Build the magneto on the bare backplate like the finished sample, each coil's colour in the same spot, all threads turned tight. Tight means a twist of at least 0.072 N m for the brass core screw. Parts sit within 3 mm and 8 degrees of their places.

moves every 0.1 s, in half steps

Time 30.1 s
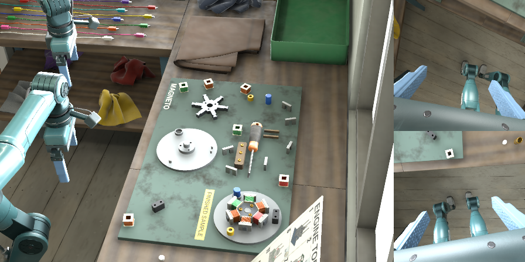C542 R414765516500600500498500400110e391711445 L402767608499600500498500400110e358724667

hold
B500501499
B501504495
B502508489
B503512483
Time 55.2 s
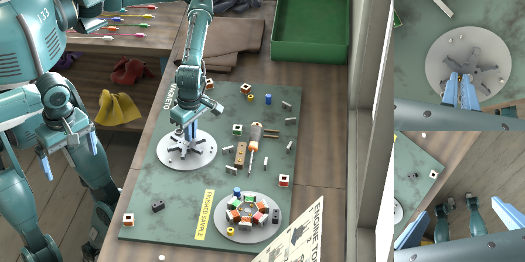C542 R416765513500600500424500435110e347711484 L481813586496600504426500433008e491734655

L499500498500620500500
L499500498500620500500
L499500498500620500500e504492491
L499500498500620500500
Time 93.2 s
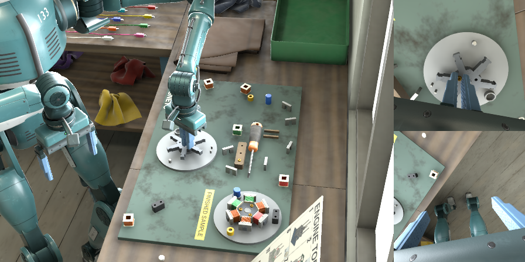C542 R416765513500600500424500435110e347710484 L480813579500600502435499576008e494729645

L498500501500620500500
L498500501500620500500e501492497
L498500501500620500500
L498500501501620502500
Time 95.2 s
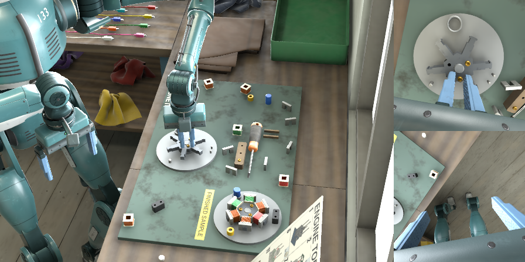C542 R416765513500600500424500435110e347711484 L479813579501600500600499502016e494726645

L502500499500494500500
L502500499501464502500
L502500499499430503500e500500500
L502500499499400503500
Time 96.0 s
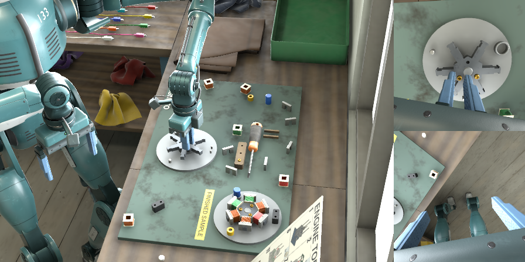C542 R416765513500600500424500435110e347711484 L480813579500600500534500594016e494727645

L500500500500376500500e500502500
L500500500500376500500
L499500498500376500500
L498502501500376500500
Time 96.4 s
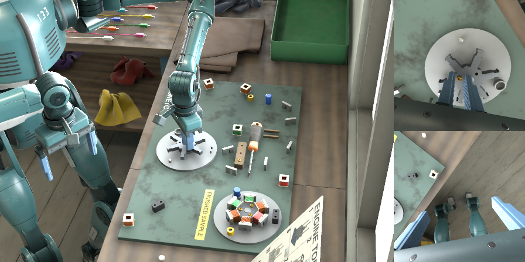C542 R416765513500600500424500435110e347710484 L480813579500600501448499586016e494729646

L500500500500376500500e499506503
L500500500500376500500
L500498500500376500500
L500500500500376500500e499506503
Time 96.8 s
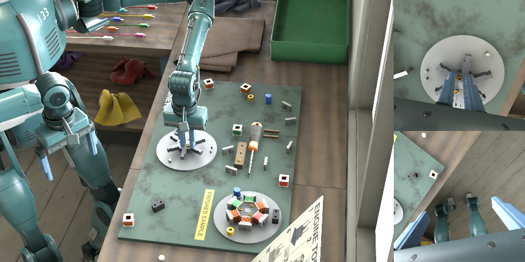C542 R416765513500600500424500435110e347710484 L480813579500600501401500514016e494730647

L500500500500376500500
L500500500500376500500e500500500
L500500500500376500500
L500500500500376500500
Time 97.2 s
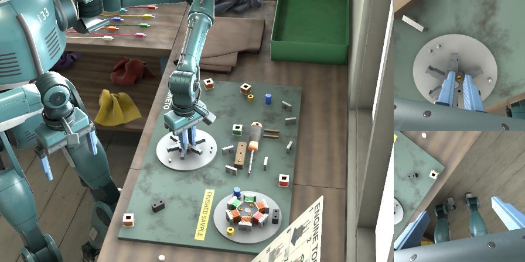C542 R416765513500600500424500435110e347711484 L480813579500600501427500431016e494731647

L500500500500378500500
L500500500500376500500e499506506
L500500500500376500500
L500500500500376500500
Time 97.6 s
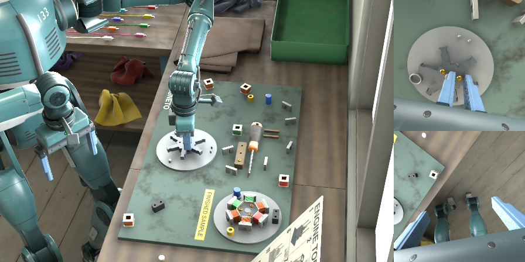C542 R416765513500600500424500435110e347710484 L480813579499600501507501400016e493733648

L500502500500378500500e499504503
L500500500500390500500
L500500500500408500484
L498500501500444500500
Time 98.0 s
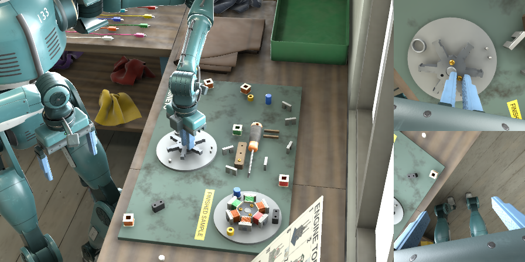C542 R416765513500600500424500435110e347711484 L480813579499600501572501430009e493734648

L500500500
hold
L500500500500506500500
L500500500500534500500
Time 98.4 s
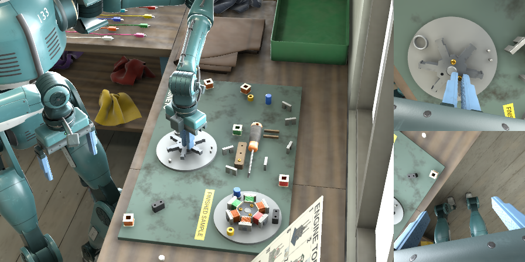C542 R416765513500600500424500435110e347711484 L480813579499600500572501430008e493734648

L500500500500566500500e502492499
L500500500500592500500
L500500500500608500500
L500500500500614500500
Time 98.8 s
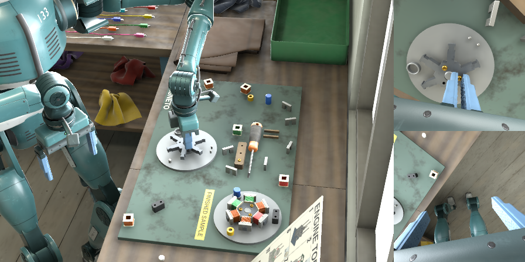C542 R416765513500600500424500435110e347710484 L480814579499600501512501401008e493733648

L500500500500614500500e502490496
L500500500500616500500
L500500500500616500500
L500500500500616500500
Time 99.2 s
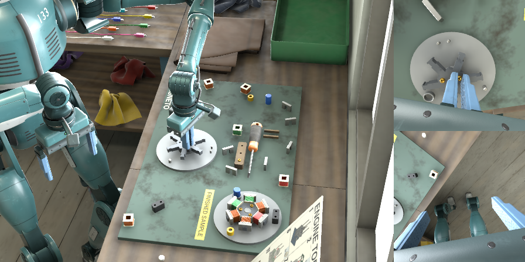C542 R416765513500600500424500435110e347711484 L480814579500600501435500424008e493732647

L500500500500616500500e502488496
L500500500500616500500
L500500500500614500500
L500500500500616500500
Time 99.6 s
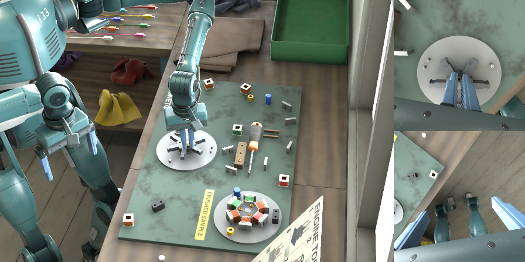C542 R416765513500600500424500435110e347711484 L480814579500600501400500497008e494730647

L500500500500616500500
L500500500500616500500e502490499
L500500500500616500500
L500500500500616500500
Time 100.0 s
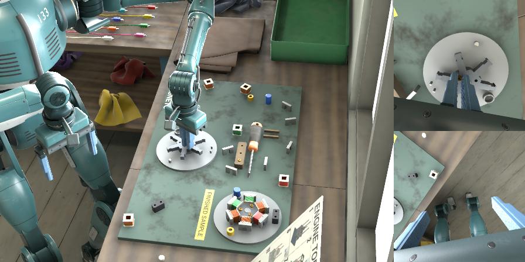C542 R416765513500600500424500435110e347711484 L480814579500600501431499572008e494729646

L500500500500614500500
L500500500500614500500e502490499
L500500500500616500500
L500500500500616500500
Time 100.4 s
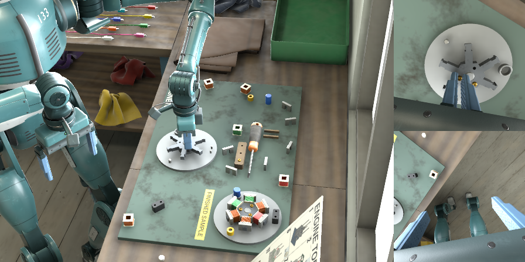C542 R416765513500600500424500435110e347711484 L480814579500600500506500600008e494728645

L500500500500616500500
L500500500500616500500e501490494
L500500500500616500500
L500500500500614500500
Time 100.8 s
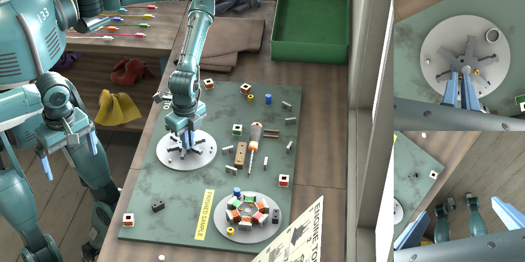C542 R416765513500600500424500435110e347711484 L480814579500600500578500563008e494726645

L500500500500612500500
L500500500500604500500
L500500500500586500500e502490499
L500500500500552500500
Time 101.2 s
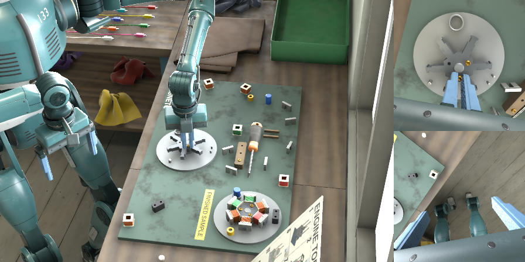C542 R416765513500600500424500435110e347711484 L480814579500600500600500500008e494726644

L500500500500520500500
hold
hold
L500500500500500500510
L500500500500500500508
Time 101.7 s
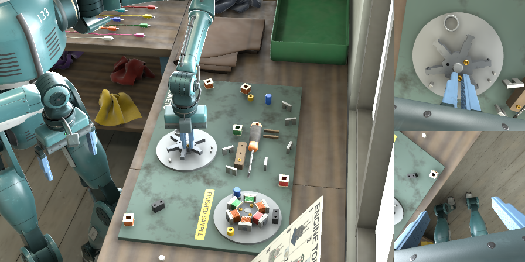C542 R416765513500600500424500435110e347711484 L480814579500600500600500496009e494725644

hold
hold
L500500500500494500500
L500500500500466500500
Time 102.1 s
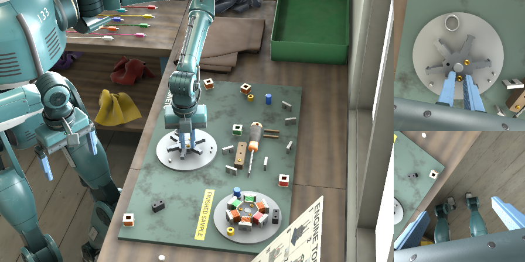C542 R416765513500600500424500435110e347711484 L480814579500600500600500500016e494725644

L500500500500434500500
L500500500500406500500
L500500500500392500500e499506503
L500498500500386500500
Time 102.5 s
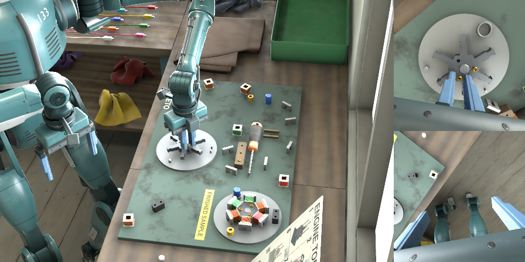C542 R416765513500600500424500435110e347710484 L480814579500600500577500563016e494727645

L500500500500384500500
L500500500500384500500e500502500
L501500502500384500500
L500500500500384500500
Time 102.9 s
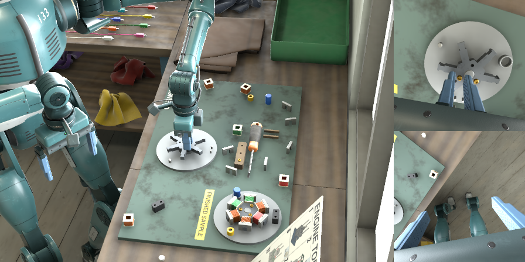C542 R416765513500600500424500435110e347711484 L480814579500600500505500600016e494727645

L498500501500384500500
L500500500500384500500e500500500
L500500500500384500500
L500500500500384500500
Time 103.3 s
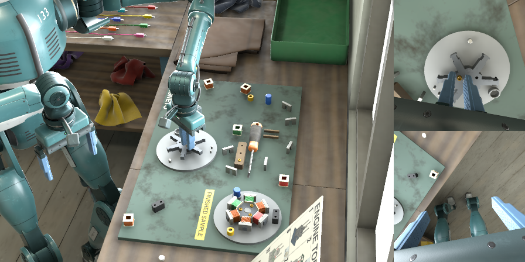C542 R416765513500600500424500435110e347710484 L480814579500600500430500571016e494728646

L500500500500384500500
L500500500500384500500
L500500500500384500500e500502500
L500500500500384500500
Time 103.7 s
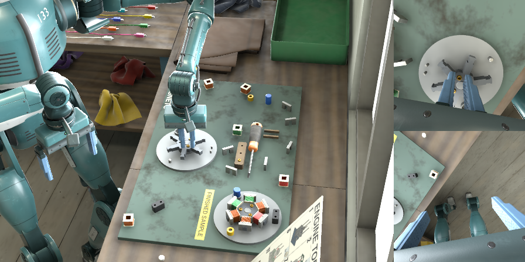C542 R416765513500600500424500435110e347710484 L480813579500600501400500495016e494730647

L499500498500386500500
L500500500501386502500
L500500500500384500500e499504503
L500500500500384500500
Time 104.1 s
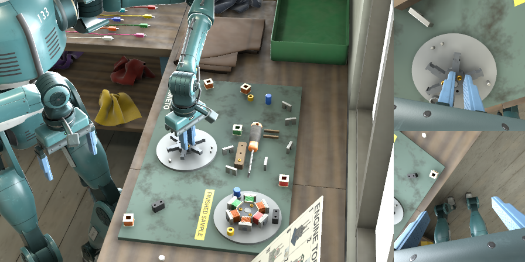C542 R416765513500600500424500435110e347710484 L480814579500600501436501423016e493732647

L500500500500384500500
L500500500500384500500e499504503
L500500500500384500500
L500500500500384500500
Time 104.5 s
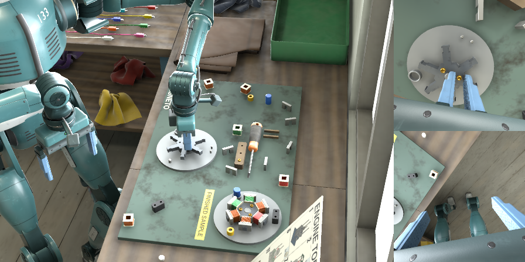C542 R416765513500600500424500435110e347711484 L480813579499600501513501401016e493733647

L500500500500386500500
L500500500499396498500e499502503
L500500500500414500484
L500500500500448500500
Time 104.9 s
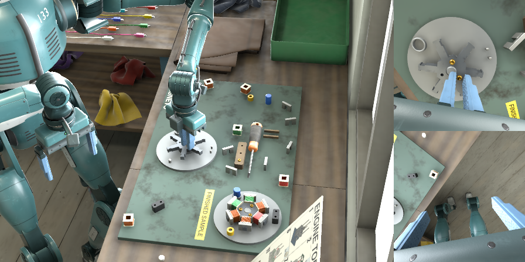C542 R416765513500600500424500435110e347711484 L480813579499600501573501432009e493734648

hold
hold
L500500500500506500500
L500500500500534500500
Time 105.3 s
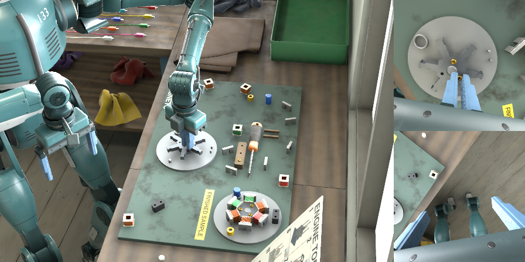C542 R416765513500600500424500435110e347711484 L480813579499600500573501431008e493734648

L500500500500566500500
L500500500500594500500
L500500500500608500500e502490496
L500500500500614500500
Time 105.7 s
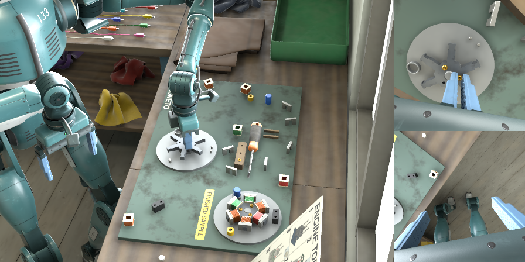C542 R416765513500600500424500435110e347711484 L480813579499600501513501401008e493733648

L500500500500614500500
L500500500500616500500
L500500500500616500500e501492494
L500500500500616500500
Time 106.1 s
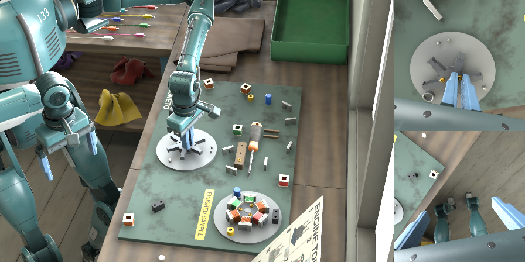C542 R416765513500600500424500435110e347711484 L480814579500600501436500423008e493732647

L500500500500616500500
L500500500500616500500
L500500500500616500500e501492494
L500500500500616500500
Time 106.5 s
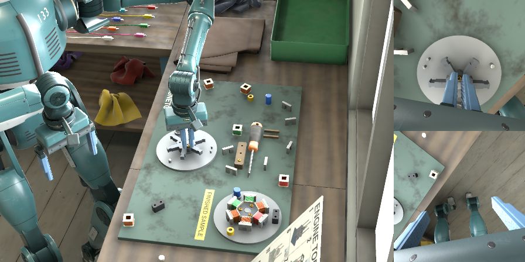C542 R416765513500600500424500435110e347710484 L480814579500600501400500496008e494731647

L500500500500616500500
L500500500500614500500e501492494
L500500500500616500500
L500500500500616500500
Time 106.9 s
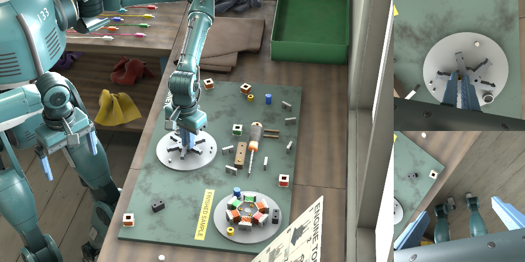C542 R416765513500600500424500435110e347711484 L480814579500600501430499571008e494729646

L500500500500616500500
L500500500500614500500e501490494
L500500500500614500500
L500500500500616500500
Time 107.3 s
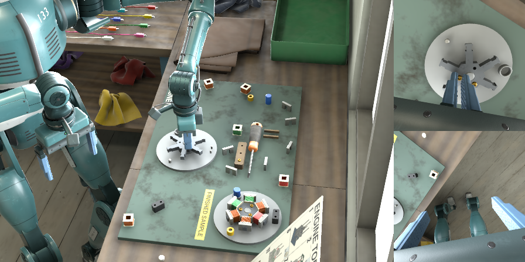C542 R416765513500600500424500435110e347710484 L480814579500600500504500600008e494728645

L500500500500616500500
L498500501500616500500
L498500501500616500500e501490494
L498500501500616500500
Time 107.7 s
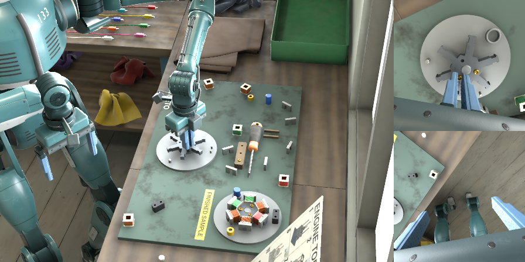C542 R416765513500600500424500435110e347711484 L480814579500600500577500564008e494727645

L500500500500612500500
L500500500500604500500
L500500500500586500500
L500500500500552500500
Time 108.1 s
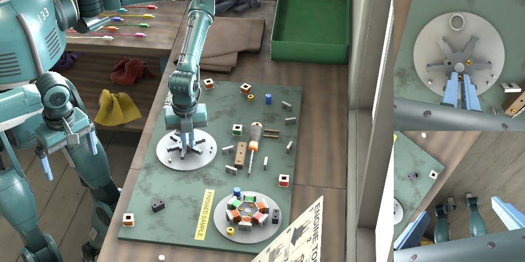C542 R416765513500600500424500435110e347711484 L480814579500600500600500502008e494726645

L500500500500520500500
hold
hold
L500500500500500500510
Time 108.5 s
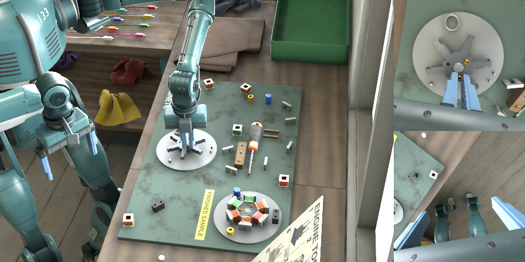C542 R416765513500600500424500435110e347711484 L480814579500600500600500498008e494726645

L500500500500500500508
hold
hold
L500500500500494500500
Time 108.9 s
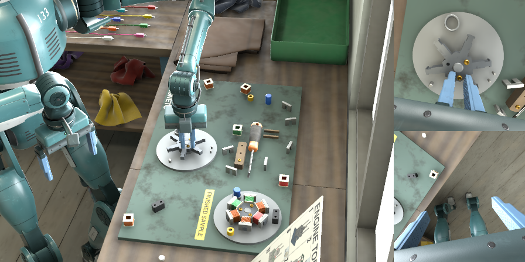C542 R416765513500600500424500435110e347711484 L480814579500600500600500498016e494726645

L501500502500466500500e501494497
L501500502500434500500
L500498500500406500500
L500500500500392500500
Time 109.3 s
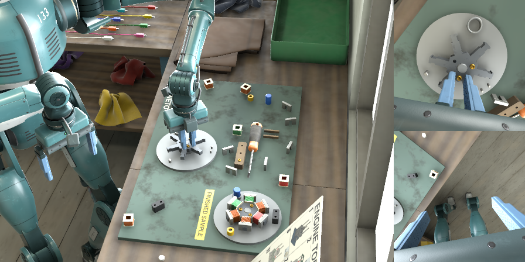C542 R416765513500600500424500435110e347711484 L480813579500600500588500547016e494726645

L500500500500386500500
L500500500500384500500e500502500
L500500500500384500500
L499500498500384500500
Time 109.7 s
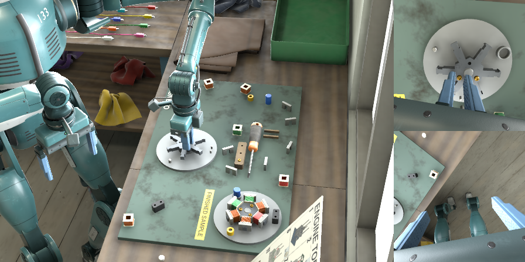C542 R416765513500600500424500435110e347711484 L480814579500600500525500597016e494727645

L500500500500384500500
L500500500500384500500e499506503
L500500500500386500500
L500500500500384500500
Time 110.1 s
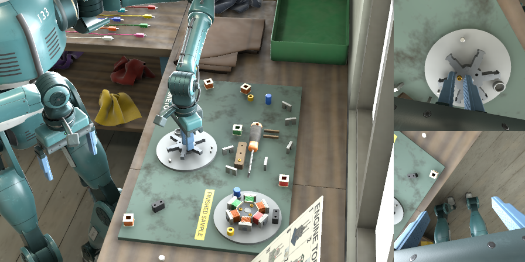C542 R416765513500600500424500435110e347710484 L480814579500600501445500584016e494729646

L500500500500384500500e500502500
L500500500500384500500
L500500500500386500500
L499500503500384500500
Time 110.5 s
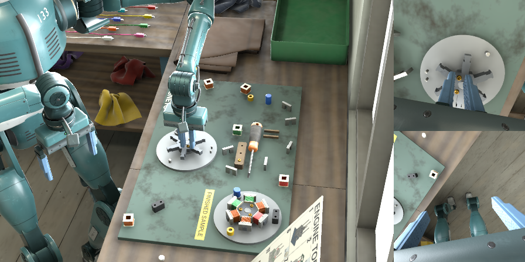C542 R416765513500600500424500435110e347710484 L480814579500600501401500516016e494730646

L500500500500384500500e499506503
L499500498500384500500
L501500497500384500500
L500500500500386500500e499502503
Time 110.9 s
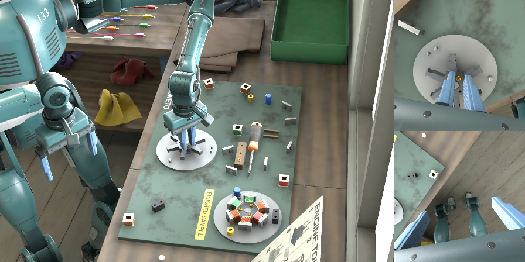C542 R416765513500600500424500435110e347711484 L480814579500600501422500438016e493732647

L501500502500386500500
L500500500500384500500
L500500500500384500500e499504503
L500500500500384500500
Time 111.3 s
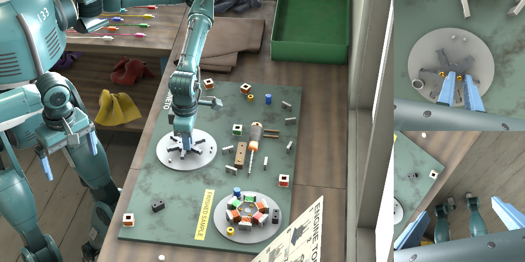C542 R416765513500600500424500435110e347711484 L480814579499600501493501400016e493732647

L500500500500384500500
L500502500500386500500
L500500500499396498500e499502503
L500500500500414500484
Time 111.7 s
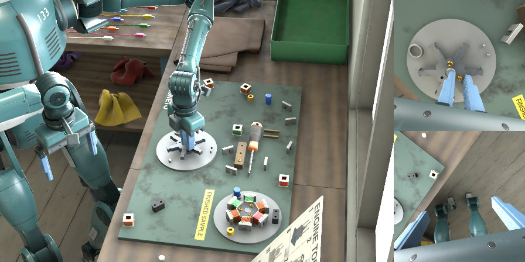C542 R416765513500600500424500435110e347711484 L480814579500600500565501424016e493734648

L500500500500448500500
hold
L500500500
L500500500500506500500
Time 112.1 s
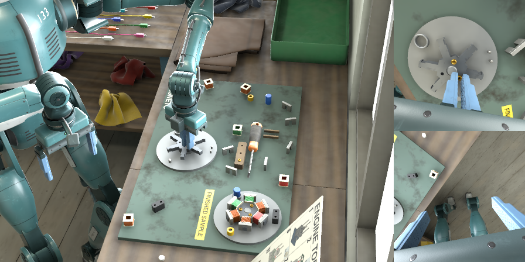C542 R416765513500600500424500435110e347710484 L480814579499600501575501434007e493734648

L500500500500534500500
L500500500500566500500
L500500500500594500500
L500500500500608500500e502490496
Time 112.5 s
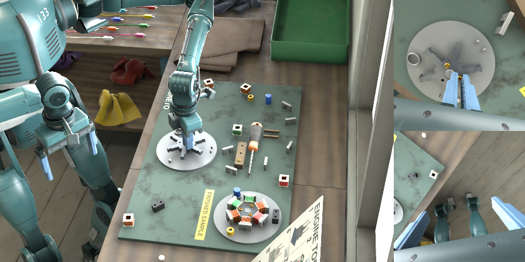C542 R416765513500600500424500435110e347710484 L480814579499600501533501406007e493734648

L500500500500614500500
L500500500500616500500
L500500500500616500500
L500500500500614500500e502488496
